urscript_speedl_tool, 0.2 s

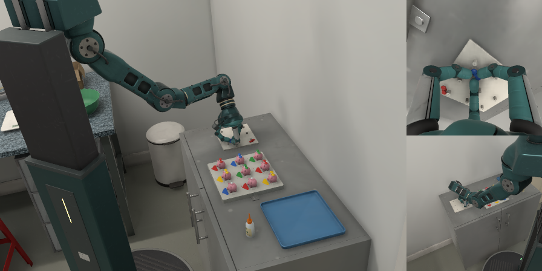R 17 937 1417, 0 100 0, -34 0 94, 12, tips 0 -14 135, 13 8 136, -12 7 136. Base. Camera 943, -6 53 84, 99 11 0

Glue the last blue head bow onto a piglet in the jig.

speedl(in_tool([0.000, -0.003, -0.073, -0.01, 0.00, -0.08]), a=5)
rq_move(240)
set_thumb([0.000, 0.000, 0.000])
set_index([0.000, 0.000, 0.000])
set_middle([0.000, 0.000, 0.000])
set_base([0.000, 0.000, 0.00])
